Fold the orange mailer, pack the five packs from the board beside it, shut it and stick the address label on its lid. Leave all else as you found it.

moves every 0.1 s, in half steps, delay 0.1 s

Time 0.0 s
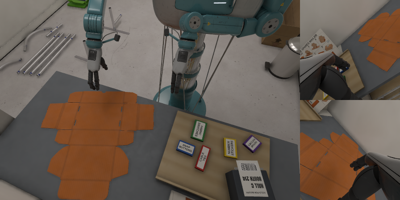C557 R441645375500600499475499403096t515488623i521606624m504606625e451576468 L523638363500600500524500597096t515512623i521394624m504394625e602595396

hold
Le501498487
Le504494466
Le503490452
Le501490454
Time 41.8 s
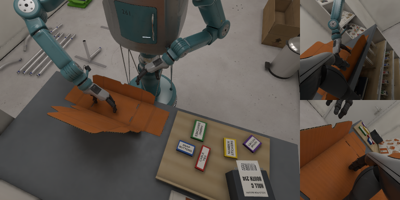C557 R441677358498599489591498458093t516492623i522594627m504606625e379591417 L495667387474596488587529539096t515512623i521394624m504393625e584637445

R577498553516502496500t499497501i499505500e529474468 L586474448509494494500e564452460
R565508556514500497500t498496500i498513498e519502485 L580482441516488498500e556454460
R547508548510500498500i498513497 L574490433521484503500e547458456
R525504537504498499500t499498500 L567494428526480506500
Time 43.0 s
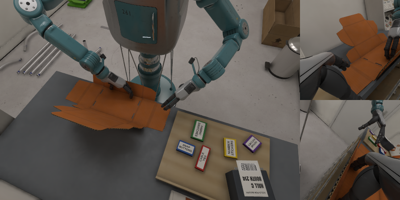C557 R458677377500600500592500462096t515488623i521606624m504607625e383587413 L519665356454587516559516579096t515512623i521394624m504393625e598628425

L473516472519472518500
Ri501500500 L473516472517472519500
L473516472517474519500
L473516472519474518500
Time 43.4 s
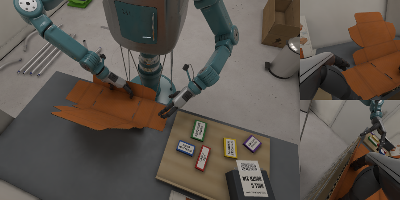C557 R458677377500600500592500462096t515488623i521606624m504607625e383587413 L512668350440578517540511591096t515512623i521394624m504393625e590635425

L473516472518474516500
L473514472516474517500
Rm500499501 L473514476516474517500
L484510485511484510500
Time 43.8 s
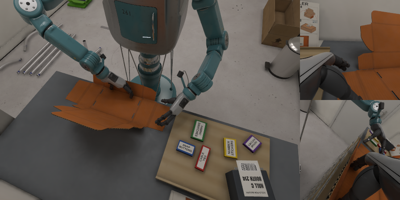C557 R458677377500600500592500462096t515488623i521606624m505607625e383587413 L506670343427567514521503598096t515512623i521394624m504393625e580641425

Ri500499500m499499501 L494504493503494503500
Rm499499500
hold
hold
Ri501499500
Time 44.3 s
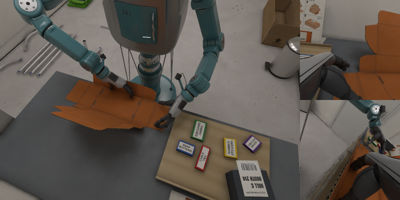C557 R458677377501600500592500462096t515488623i521606624m504606625e383587413 L504671342424564512516500599096t515512623i521394624m504393625e576643425

Ri501497501 L502500501
Ri500496501
Ri500495501
Ri500494502
Ri500494502
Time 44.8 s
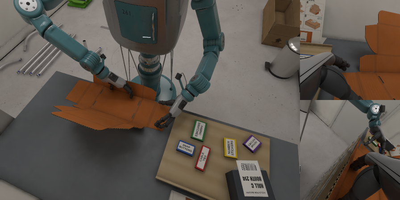C557 R458677377501600500592500462096t515488623i521602625m504606625e383587413 L505671342424564512516500599096t515512623i521394624m504393625e577643425

Ri501494502
Ri501494501
B499500500
B497500500
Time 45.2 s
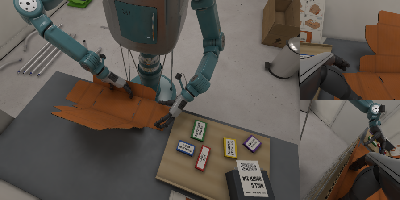C557 R458677377501600500592500462096t515488623i521597626m504606625e383587413 L505671342425564512516500599096t515512623i521394624m504393625e577643425

Ri501497501 B495500500
B494500500
Rm501500500 B493500500
Ri500499500 B492500500
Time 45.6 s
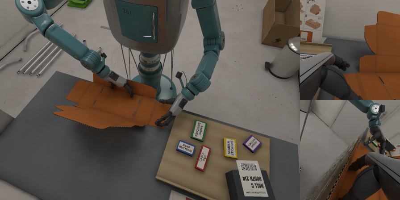C557 R459677379501600500592500462096t515488623i521594627m504606625e384587414 L506671344425564512516500599096t515512623i521394624m504393625e577643427

Ri501500500 B491500500
Ri500501500 B491500500
B490500500
Ri500501500 B490500500
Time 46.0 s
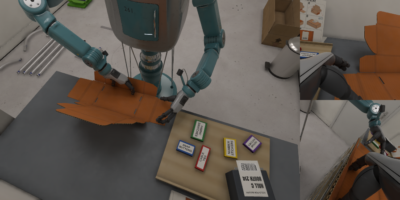C557 R460677383500600500592500462096t515488623i521595627m504606625e385587418 L507671348425564512516500599096t515512623i521394624m504393625e579643431

B490500500
Ri501501499 B491500500
Ri501502499 B492500500
Rm499500500 B493500500
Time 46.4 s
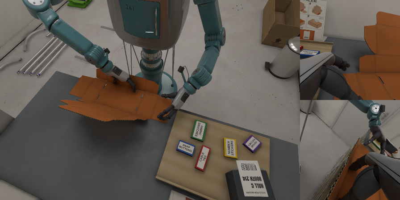C557 R462677387500600500592500462096t515488623i520596626m505606625e387587422 L508671352424564512516500599096t515512623i521394624m504393625e580643435

Ri501501500 B493500500
Ri501499501 B494500500
B496500500
Ri501499500
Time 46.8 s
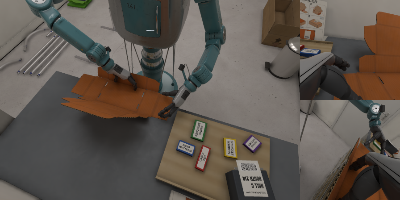C557 R463677390500600500592500462096t515488623i521597626m504607625e388587425 L510671355424564512516500599096t515512623i521394624m504393625e581643438

Ri501500500 B499500500
B498500500
Ri500501500m500500501 B497500500
hold
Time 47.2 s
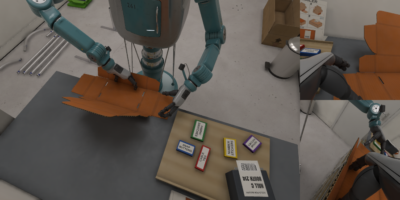C557 R463677391500600500592500462096t515488623i521597626m504607625e388587426 L510671355424564512516500599096t515512623i521394624m504393625e582643439

Rm501499500
Rm501499500
Ri500503499
Ri500506498
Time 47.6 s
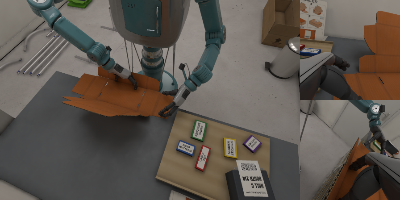C557 R463677391500600500592500462096t515488623i521597626m504607625e389587426 L510671356425564512516500599096t515512623i521394624m504393625e582643439

Ri500507498
Ri500506499
hold
Rm501499500
hold
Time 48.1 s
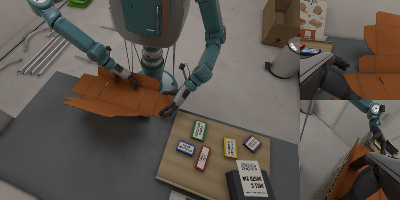C557 R463677391500600500592500462096t515488623i521606624m504607625e388587426 L510671356425564512516500599096t515512623i521394624m504393625e582643439

Rm501498500
R500500500500500500500 Lt500501500i500499500
Rm500498501 Lt501506498i500494497m500497498
Lt500513494i500490494m500489494
Lt501519488i500478485m500486490
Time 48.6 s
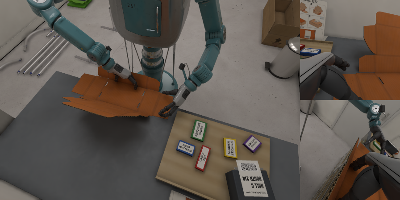C557 R463677391501600500592499462096t515488623i521606624m505606625e388587426 L510671356425564512516500599096t515515622i521392623m504392624e582643439

Lt501519487i500477484m500481486
Rm499500500 Lt499512489i500487489
Lt500506494i500495494m500491493
hold
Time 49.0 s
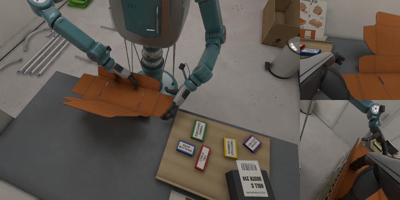C557 R463677391501600500592499462096t515488623i521606624m504606626e388587426 L510671356425564512516500599096t515535608i521371609m504372610e582643439

Lt500501499
R495498487498500500500 L498506511500498500500
R479490456495500503500e498498500 L495518538500492500500
R460486436491498504500e492504508 L485526557500490500500
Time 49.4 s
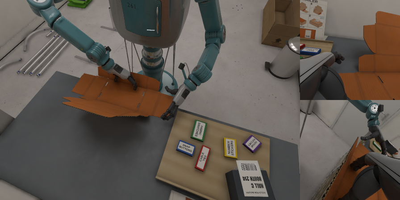C557 R462676389500600499592499462096t515488623i521606624m504606626e388587426 L510672357424565511515500599096t515536607i521370607m504370608e582643440

R441496442483498506500m500501500e483504516 L463522552500492500500
R439512459481498507500 L450512522
R460528479487498505500 L456506478502498500500
R483532490 L466504446502502500500
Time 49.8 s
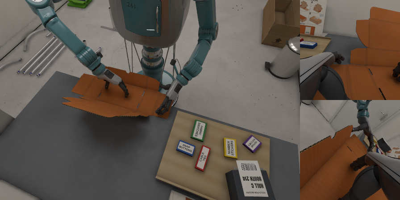C557 R451677377496599487593499463096t515488623i521606624m504607625e385589429 L501676363424564507510500600096t515537606i521370607m504370608e573646449

R493524498 L468502444500512500500
L469500458500520500500
Rm499500501 L472500478500528500500
L478500495500528500500
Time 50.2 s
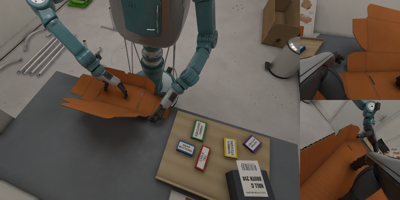C557 R451678377497599486593497464096t516487623i521606624m505606625e385590430 L495676355425564516520500598096t515537606i521370607m504370608e571647437

Rt499501500
Rm498500501
Rt499502501 L498502499t501500499
hold
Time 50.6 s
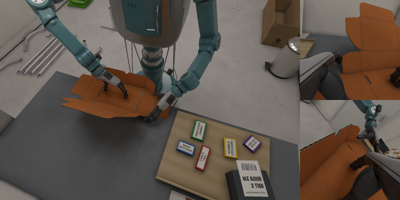C557 R451678377497599486593497464096t516486622i521606624m505606625e385590430 L494676356427564523530500595096t515537606i521370607m504370608e573646430

Rm497500502
L498500500i501501501
Rt499502501 L494500508t501499501
Rt499502501 L491500513
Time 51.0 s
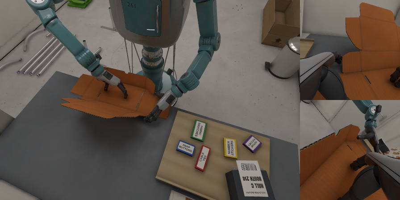C557 R451678377498599485593497464096t516487623i521606624m505606625e385590430 L493676356427564522530500596096t514537605i521370607m504370608e573646430

L492502510
L493504506t502499501i502502501
Rt499503501 Lt503499501
Rm497501501 Li502503502
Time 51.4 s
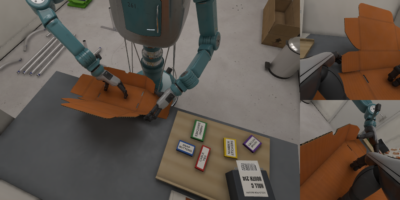C557 R451678377498599485593497464096t515487623i521606624m505606625e385590430 L493676357427564522529500596096t514536606i520369606m504370608e573646432

Lt502498502m500501501
L495502503t501494507i501501502m500507506
Rt499503501 L495502505t500488510i501501501m500512510
L498502507m500512509
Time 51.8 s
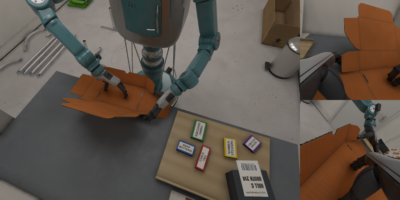C557 R451678377498599485593497464096t515487623i521606624m504606625e385590430 L493675358426564522529500596096t515533610i520368606m504374612e573646432

Rm497500501 L498502507500504500500t500491506m500513508
L499502506m500512508
L499502506t501505497m500512506
L499500506501502498500t501509493m500512504
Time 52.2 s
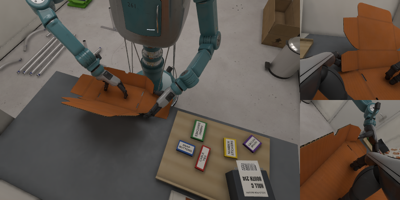C557 R451678377498599485593497464096t515487623i521606624m504606625e385590430 L493675359426564523530501595096t514523617i521369605m504389623e574646432

Rm496500501 L501500506m500512501
Rt499504501 L501500504t500492504i500505504m500501500
L501500504t501478511i499513508m500505501
L501500504500502500500t502465513i499521510m500511501
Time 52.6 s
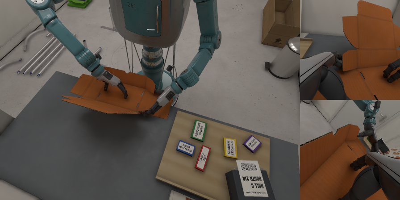C557 R450678377497599485593497464096t515487623i521606624m503607625e385590430 L494675361427564524531500595096t515523617i521375610m504397625e575646433

Rm498500501 L503500503t502470509i499519508m500516501
L503500503t501476505i500518507m500517500
Rm499499501 L503500503t501474501i500515506m500510499
L503500503t500477498i500516505m500507498
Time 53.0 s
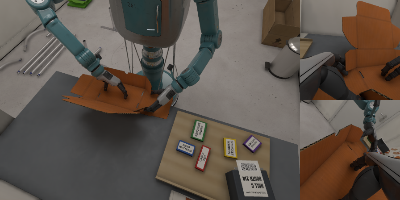C557 R450678377497599486593497464096t515487623i521606624m503608625e385590430 L494674362427564524532500595074t516493626i520395619m504414626e575645434

Rm499498501 L501500504t501479498i500518505m500508498
L482498509t502474493i500529504m501523496
Rm500498501 L454498515t502482494i501525501m501524497
L437498521500502500500t499515501i501505500m500509502
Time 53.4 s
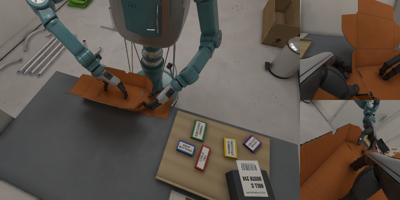C557 R450678377497599486593497464096t515487623i521606624m503607625e385590430 L492674364427564524532500595022t517463622i520420626m504431623e575645435

L435498520t498528504i501493500m499482503
Rm500497502 L441498519t498531504i501483500m499475503
Rt499505502 L465498508t499522501i501480500m500479501
L488500501t500513500i501483499m500486500
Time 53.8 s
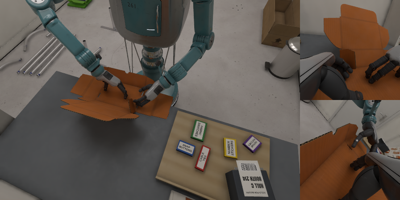C557 R450678376497599486593497463096t516487623i521606624m504608625e385590430 L479673368428564525533500595057t515489625i521415625m504418626e567648437

Rt498505501 Li501487498m500492499
R500502498500500500500m500496501
Li500496499
L500500498i500499500
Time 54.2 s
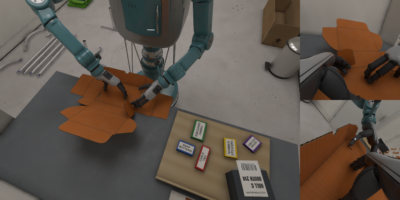C557 R450677376498599485593497463096t515489623i521606624m504605626e385590430 L479673368428564525532500595078t515498624i522401624m504408625e566649437

Rm500501500 Li500502500
Li500504501
Rm500501499 Li500504501
R500512502502500501500t500503500m501501499 L487502505i500504501
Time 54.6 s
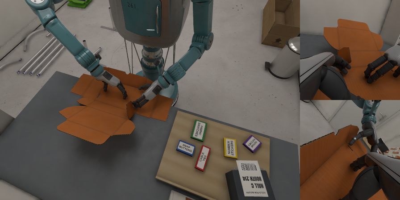C557 R450677376497599485593497463096t514490623i521606624m504605626e385590430 L479673368428564525532500595077t515498624i521404625m504408625e566649437

R501522504505500503500m501502499 L468500512i500504500e482504500
R499526506t501503501 L467500510i500503500e487502497
Rt501504501 Li500502500
hold
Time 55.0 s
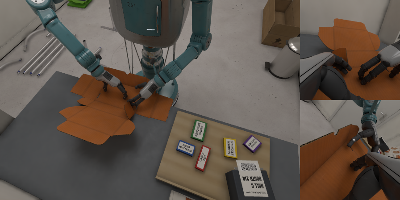C557 R450678376496599486593498463096t514489623i521606624m504605624e385590430 L474673370428564525532500595075t515498624i521409625m504408625e563649437

Rt502505501
Rt502504500m501503501
Rm501503502
Li500499500
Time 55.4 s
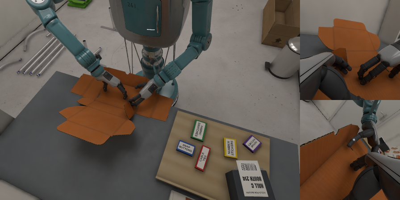C557 R450678376496599486593498463096t514489623i521606624m504606624e385590430 L474673370428564525532500595074t515498624i521409625m504408625e563649437

Rt502504501 L497504497
Rt503504501
hold
Li500499500
hold
